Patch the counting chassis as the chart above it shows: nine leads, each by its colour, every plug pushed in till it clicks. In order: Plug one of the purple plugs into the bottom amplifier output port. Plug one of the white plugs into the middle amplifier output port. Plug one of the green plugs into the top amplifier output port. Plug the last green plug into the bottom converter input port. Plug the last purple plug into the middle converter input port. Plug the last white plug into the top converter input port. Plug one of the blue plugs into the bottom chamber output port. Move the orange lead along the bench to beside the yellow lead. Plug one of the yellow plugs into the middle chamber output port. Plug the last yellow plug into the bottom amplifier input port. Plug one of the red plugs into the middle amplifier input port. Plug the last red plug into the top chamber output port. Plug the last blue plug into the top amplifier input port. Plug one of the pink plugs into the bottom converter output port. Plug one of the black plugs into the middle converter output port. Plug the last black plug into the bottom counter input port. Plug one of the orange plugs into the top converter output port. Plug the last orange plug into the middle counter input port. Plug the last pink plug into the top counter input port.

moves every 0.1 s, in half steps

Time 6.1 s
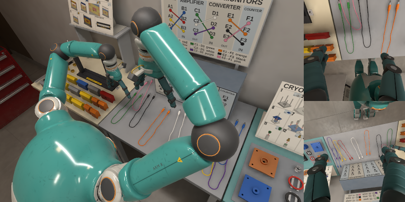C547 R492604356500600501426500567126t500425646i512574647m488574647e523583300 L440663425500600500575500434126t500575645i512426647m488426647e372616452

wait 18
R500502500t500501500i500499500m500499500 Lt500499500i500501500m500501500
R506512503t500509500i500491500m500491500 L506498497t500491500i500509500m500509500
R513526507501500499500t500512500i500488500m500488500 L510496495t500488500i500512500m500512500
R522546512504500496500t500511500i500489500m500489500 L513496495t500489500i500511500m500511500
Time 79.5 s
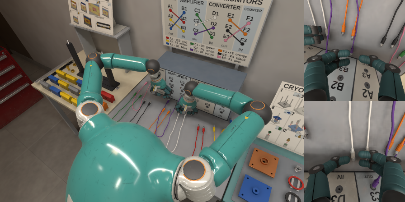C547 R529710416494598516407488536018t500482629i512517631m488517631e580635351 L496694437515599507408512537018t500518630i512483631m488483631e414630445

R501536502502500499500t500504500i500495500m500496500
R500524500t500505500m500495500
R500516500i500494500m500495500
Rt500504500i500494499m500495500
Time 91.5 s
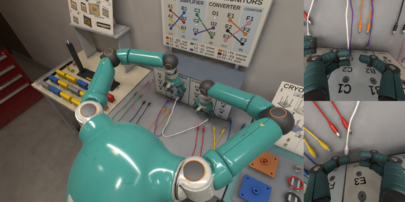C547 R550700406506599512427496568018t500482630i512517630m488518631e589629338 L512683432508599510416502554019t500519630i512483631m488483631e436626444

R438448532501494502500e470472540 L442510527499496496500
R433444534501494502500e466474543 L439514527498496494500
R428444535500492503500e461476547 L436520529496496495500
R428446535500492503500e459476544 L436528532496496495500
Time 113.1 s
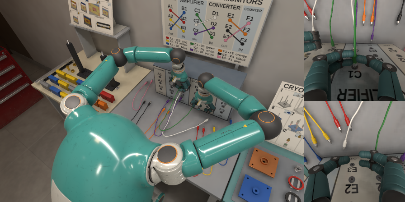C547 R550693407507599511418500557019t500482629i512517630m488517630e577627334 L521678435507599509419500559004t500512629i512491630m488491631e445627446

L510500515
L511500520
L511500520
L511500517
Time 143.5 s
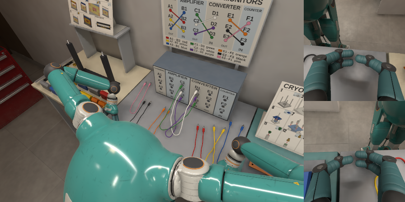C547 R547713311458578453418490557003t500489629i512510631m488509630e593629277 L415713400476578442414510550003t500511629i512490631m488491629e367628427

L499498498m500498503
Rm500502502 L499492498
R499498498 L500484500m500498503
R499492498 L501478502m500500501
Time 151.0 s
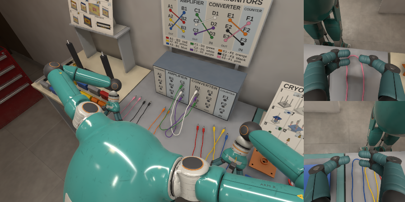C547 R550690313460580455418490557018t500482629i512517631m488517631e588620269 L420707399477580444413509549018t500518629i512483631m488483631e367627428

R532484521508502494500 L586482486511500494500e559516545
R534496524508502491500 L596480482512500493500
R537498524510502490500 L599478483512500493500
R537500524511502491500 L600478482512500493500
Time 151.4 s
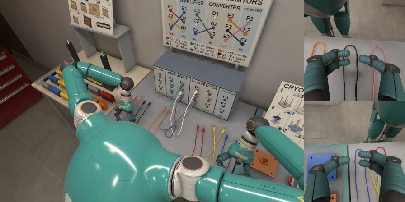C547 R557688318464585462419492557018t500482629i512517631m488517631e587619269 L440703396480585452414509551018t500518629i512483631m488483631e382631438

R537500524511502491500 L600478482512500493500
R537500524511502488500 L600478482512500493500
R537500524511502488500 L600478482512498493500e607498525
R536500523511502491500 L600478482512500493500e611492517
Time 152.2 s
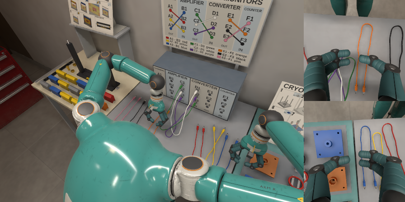C547 R574687328476594478419493559018t500482629i512517631m488517631e587619268 L485694389488594469415507552018t500518629i512483631m488483631e429630446

R537500524510502490500 L599480483512500493500
R537500524513502490500 L599478483511500491500
R537500524513502490500 L602478480513500490500
R534500524511502491500 L600480482514500492500e589478457
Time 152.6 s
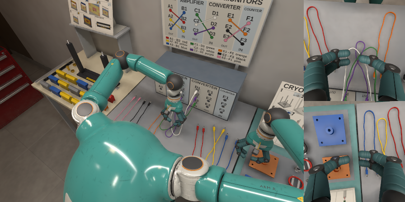C547 R583687335484598487420495560018t500482629i512517631m488517631e587619269 L510689384494598479416506553018t500518629i512483631m488483631e450627440

R536500523511502491500 L599482483512500493500e582476452
R537498524511502491500 L600488482512500493500
R536498525510502490500 L598500481514500492500
R533502522510502490500 L596520482514500492500
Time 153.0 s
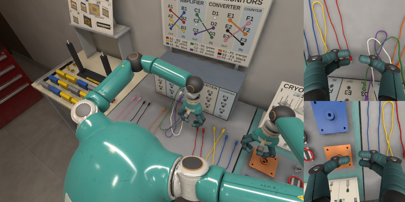C547 R591687340490599494420496560018t500482629i512517631m488517631e588620270 L532687381498599489416505554018t500518629i512483631m488483631e468624429

R536500523513502490500 L596530482512500493500
R536500523513502490500 L596538482512500493500e567516434
R534500524510502490500 L596540482514500492500e565520428
R533500522511502491500 L596542482513500490500e561526423
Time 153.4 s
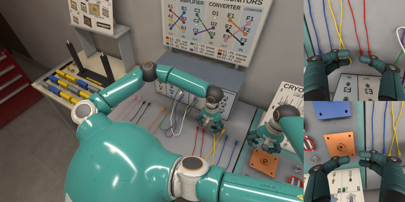C547 R599687345497600502421496561018t500482629i512517631m488517631e588621271 L553695377503600498416503554018t500518629i512483631m488483631e484628414

R533498522511502491500 L594542484511500491500e555526415
R532498521510502490500 L590538485511500491500e550528409
R531502519508502491500 L583538485512500493500
R522502515508502494500 L564528490509500495500
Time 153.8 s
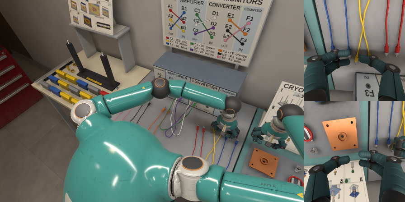C547 R605687349503600509422497562018t500482629i512517631m488517631e589621272 L570702374507600505416503554018t500518629i512483631m488483631e495635393

R515500509 L542518495506500495500
R507498505503500498500 L520510499
hold
hold
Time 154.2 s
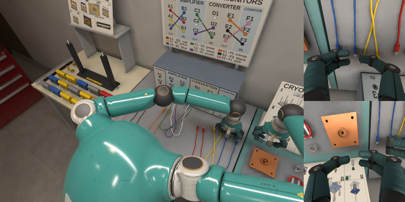C547 R607687351505599511422497562018t500482629i512517631m488517631e589621272 L575705374508599508416503554018t500518629i512483631m488483631e498638385

hold
L500510500500498500500
L501518502501494502500
L501530502501492502500
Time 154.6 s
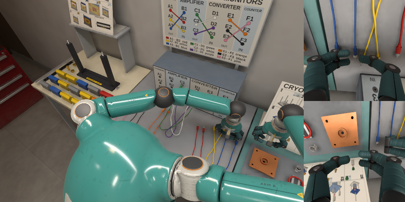C547 R607687351505599511422497562018t500482629i512517631m488517631e589621272 L575707374508599509415502552018t500518629i512483631m488483631e498640384

L501536502503492500500
L500538500
L500532500500498500500t500495501i500504500m500505500
L500522500500498500500i500505500
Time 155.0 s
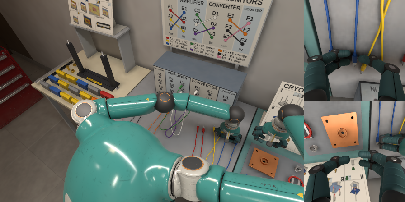C547 R607687351505599511422497562018t500482629i512517631m488517631e589621272 L575715374507599509413502549014t500516630i512484631m488485631e498645381

L501512502t500495500i500505500m500505500
L501508502t500496500i500505500m500506500
Lt500497500i500505501m500505500
Lt500502500i500504501m500500499
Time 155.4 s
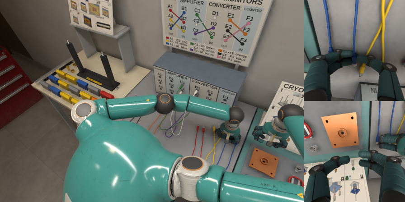C547 R607687351505599511422497562018t500482629i512517631m488517631e589621272 L575715374507599510413502549006t500513630i512490630m488489632e498646380

Lt500498498i500501499m500503498
Lt500492495i500505497m500508495
Lt500487492i500509495m500512494
L500500500t500486492i500510495m500512493
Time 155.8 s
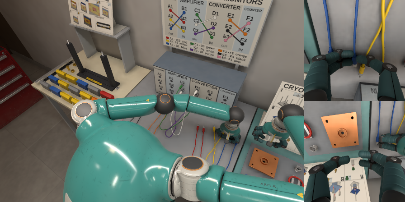C547 R607687351505599511422497562018t500482629i512517631m488517631e589621272 L575716374507599510413502549004t500512628i512491629m488490630e498646380

L497492500m500512494
R498500501 L496476501
R491500505 L491462502500498500500
R477500513500498500500 L473458504500494500500i500510495
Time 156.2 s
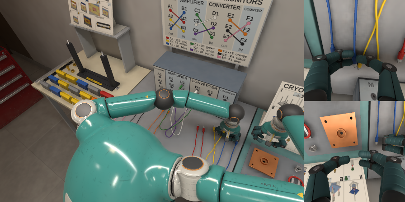C547 R606687351505599511422497562018t500482629i512517631m488517631e589621272 L574710374507599510412502548004t500511629i512491629m488490631e498642384

R463502524500496500500 L451458506500490503500e477450574
R446502535500494500500 L429464510500486503500e468444585
R436504538500494500500 L412470511500484503500
R436512538500494500500 L413476513500484503500
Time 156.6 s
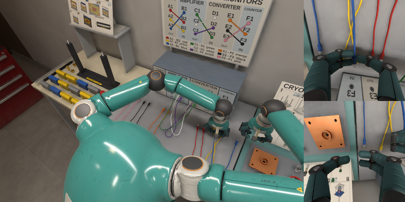C547 R594688359505599512419497559018t500482629i512517631m488517631e591623277 L558702376506599511408501539004t500512629i512491630m488490631e491631402

R445526534500496500500 L425482511500486503500
R463544521 L449488507500490503500
R479558512501498502500 L471492502
R491554505
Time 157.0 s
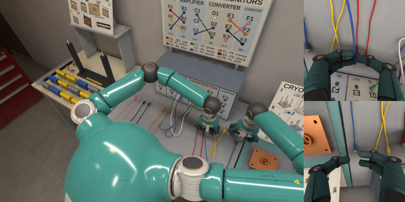C547 R587698363504599512418497557018t500482629i512517631m488517631e594628283 L548700377504599512406500533004t500512629i512491630m488490631e485627411

R498538501 L497500500
R502520499 L500500500
hold
hold
R500500500
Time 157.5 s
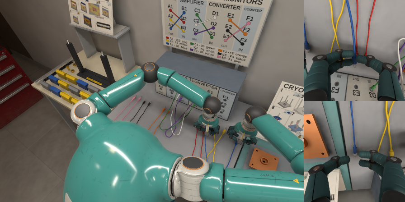C547 R587701363504599512418497557018t500482629i512517631m488517631e594629284 L548700377504599511406500533004t500512629i512491630m488490631e485627411

R500502500
R498510501
R497520502499498498500
R497532502
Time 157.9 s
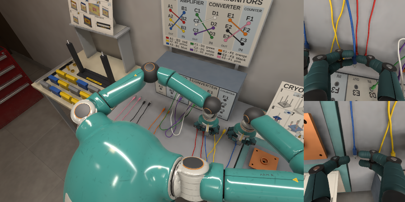C547 R586705364505599512417497556018t500482629i512517631m488517631e595630285 L548700377504599511406500533004t500512629i512491630m488490631e485627411

R497540502
R498540501
R498536501500498500500
R500526500
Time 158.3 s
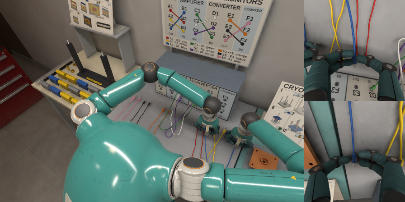C547 R586713364505599511417498555018t500482629i512517631m488517631e596634287 L548700377504599511406500533004t500512629i512491630m488490631e485627411

R501516502
hold
hold
Rt500504500i500496500m500496500
R500502500t500505500i500495500m500495500
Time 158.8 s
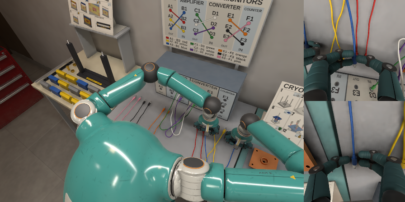C547 R586714364505599511417498555017t500482629i512516630m488517631e596635287 L548700377504599511406500533004t500512629i512491630m488490631e485627411

Rm500495500
Rt500504500i500495500m500495500
Rt500503500i500496501m500495500
Rt500498500i500496501m500499500
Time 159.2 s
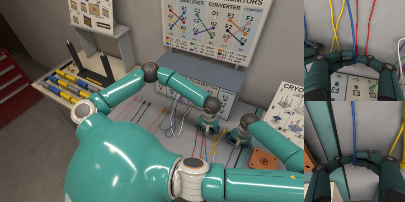C547 R586714364505599512417498555007t500487630i512510630m488511631e596635287 L548700377504599511406500533004t500512629i512491630m488490631e485627411

Rt500502498i500498499m500497498
Rt500508495i500494497m500493496
Rt500514492i500491494m500489494
Rt500514492i500490495m500489494
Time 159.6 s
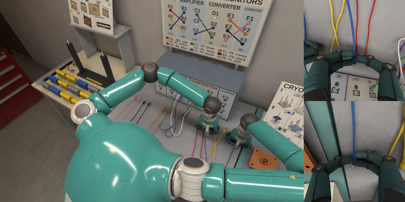C547 R586714364505599511417498555004t500488629i512509630m488510630e596635287 L548700377504599511406500533004t500512629i512491630m488490631e485627411

Ri500490494m500489494
hold
R500502500m500488494
hold
R500500500
R500494500
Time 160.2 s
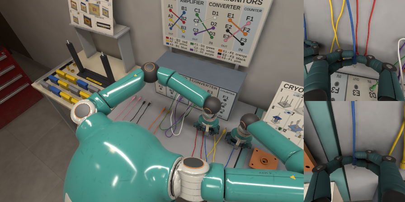C547 R586714364505599511417498555004t500489629i512509630m488510630e596635287 L548700377504599511406500533004t500512629i512491630m488490631e485627411

R500486500
R500472500
R500464500
R500466500
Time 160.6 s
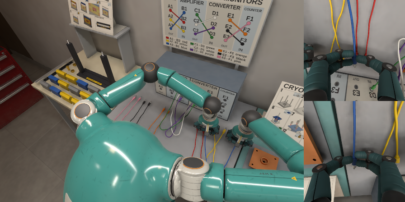C547 R586708364505599512417498555004t500489629i512509630m488510631e595633286 L548700377504599511406500533004t500512629i512491630m488490631e485627411

R500476500
R498486501
hold
R500500500
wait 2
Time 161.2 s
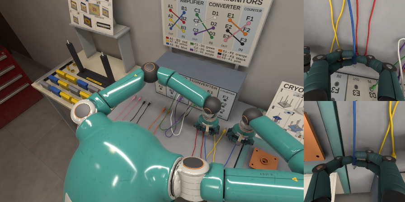C547 R586706364505599512417498555004t500489629i512509630m488510631e595632286 L548700377504599511406500533004t500512629i512491630m488490631e485627411

hold
R500484500
R500466500e496480495
R500440500 L498496501
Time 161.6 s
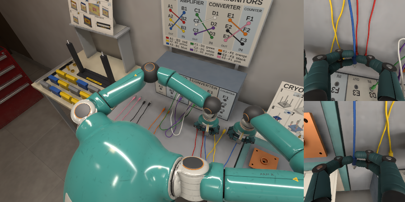C547 R586701364505599512417497556004t500489629i512509630m488510631e595630285 L548700377504599511406500533004t500512629i512491630m488490631e485627411

R500422503499500498500 L498490501
R495414507 L495470504
R492414509500500500500 L492448509
R487416510e500490503 L487424513500498500500e482452509
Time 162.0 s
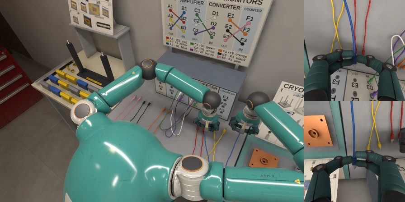C547 R585682366505599512417498556004t500489629i512509630m488510631e594625285 L547692379504599511406500533004t500512629i512491630m488490631e484623412

R484422512e501486520 L483410514e476444509
R482424517e502484529 L483398514e473446508
R482426519 L482398517e474446506
R479434519 L479408519e471452508
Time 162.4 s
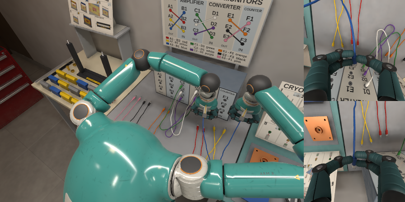C547 R581667368505599512417498556004t500489629i512509630m488510631e594622290 L543673382504599511405500533004t500512629i512491630m488490631e478612414

R473436524 L474412526e467454511
R460452537499500498500 L460434537
R446472548 L447460550500500500500
R435486559 L436480561
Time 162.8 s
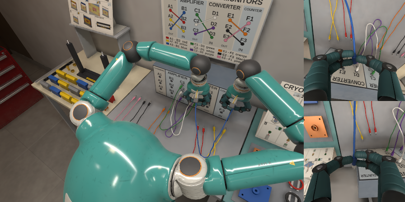C547 R571656378506599511417498556003t500489629i512509630m488510631e595621303 L533657391505599511405501533004t500512629i512491630m488490631e468604420

R427496566 L427494569500498500500
R422502569 L424500571e414498556
R421502571 L425500573500498500500
R421500568e466492599 L424500571500498500500
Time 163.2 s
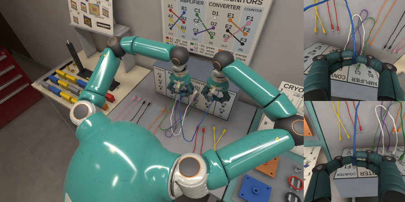C547 R554656393506599511417499556003t500489629i512509630m488510631e591621325 L516657407505599511405501531004t500512629i512491630m488490631e450604432

R424500568e459490594 L422500572500498500500
R424500568500498500500e453490591 L424500571
R423502567e447494588 L425500573500498500500
R422500569e442490582 L425498573
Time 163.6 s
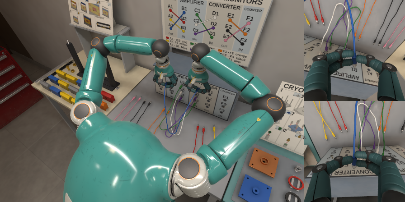C547 R537657408506599510417499555003t500489629i512509630m488510631e581619345 L500657422506599511405502530004t500512629i512491630m488490631e429607440

R422502569 L424500571
R422498569502500499500 L425498570500498500500
R423502567 L424502571
R421500568 L423500574500498500500
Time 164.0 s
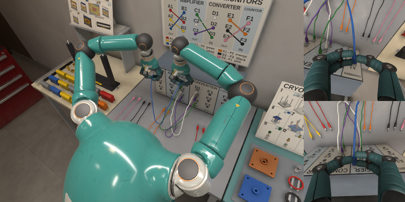C547 R521656423507599510417500555003t500489629i512509630m488510631e566618361 L483657438506599511404502529004t500512629i512491630m488490631e409610441

R422502569 L423500574
R422502569 L424500571e421506481
R422502569502500499500 L425500570499498498500
R427506566e399494540 L428502567
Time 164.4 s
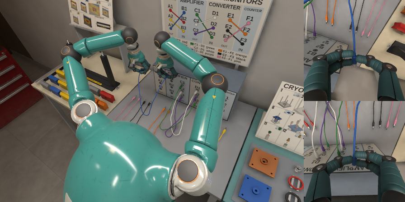C547 R506657436507599510417500555003t500489629i512509630m488510631e546618374 L468657451506599511404503528004t500512629i512491630m488490631e392613438

R435516559e404500533 L435510562
R448538547e426516526 L450524550
R465564533e457532519 L465540536
R479582522 L477554523502498499500
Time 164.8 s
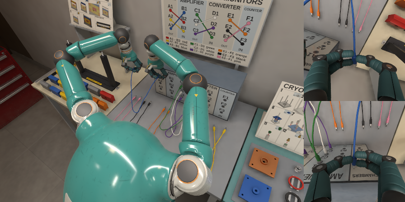C547 R493667448507599510417500555003t500489629i512509630m488510631e529621379 L456664463506599510404503528004t500512629i512491630m488490631e383616435

R487598513 L486564514
R487602510 L490566510
R489602509500500500500 L491566507
R489596509 L489564509
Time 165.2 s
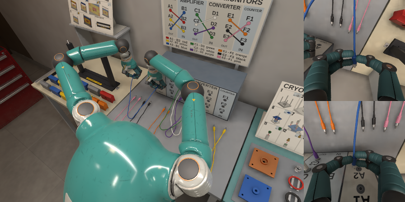C547 R491689450507599510417501555003t500489629i512509630m488510631e528633381 L453678465507599511404504527004t500512629i512491630m488490631e379620434

R489588506e488544504 L492560509
R494566505e491530502 L495544507
R497542505 L495528504
R498520501
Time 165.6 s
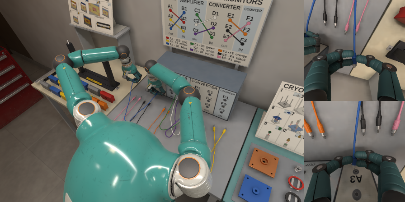C547 R490702451507599510417501555003t500489629i512509630m488510631e525641382 L452687466507599511404503527004t500512629i512491630m488490631e379622434

hold
R500500500 L500500500
hold
hold
R501498504
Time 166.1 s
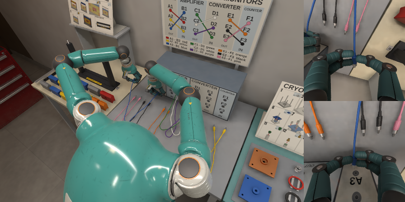C547 R490702451507599510417501555003t500489629i512509630m488510631e525641382 L452687466507599511404504527004t500512629i512491630m488490631e378622434

R502498506500498500500
R503496510501496502500
R506496513
R508496514500498500500
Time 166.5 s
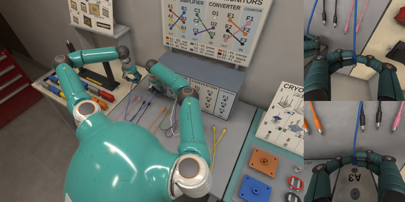C547 R491702454506599511416500554003t500489629i512509630m488510631e524641382 L452687466507599511404504527004t500512629i512491630m488490631e378622434

R508498514
R507500512
R510500513502500499500
R512500516
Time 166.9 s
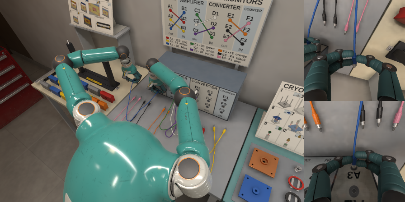C547 R491702455507599510415500553003t500489629i512508630m488509631e521642382 L452687466507599511404504527004t500512629i512491630m488490631e378622434

R514500517
R515500516
R515500516
R512500511t500514491i500489494
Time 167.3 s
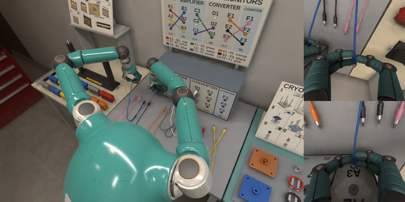C547 R492702457507599510415500553003t500488629i512508630m488509631e518642382 L452687466507599511404504527004t500512629i512491630m488490631e378622434

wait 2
R510500510t500513491
Rt500509494i500494497m500493496
R508500507t500501498i500501499m500501498
R505500503t500495500i500507501m500506500
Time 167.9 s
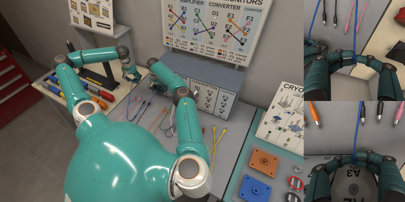C547 R492702457507599511415500553005t500487629i512509630m488510630e519642383 L452687466507599511404504527004t500512629i512491630m488490631e378622434

R503500500t500495501i500508501m500507500
R499496496m500506501
R495486491t500496501i500504501m500504501 L502502499
R494476487t500498500i500502500m500502500 L502506499
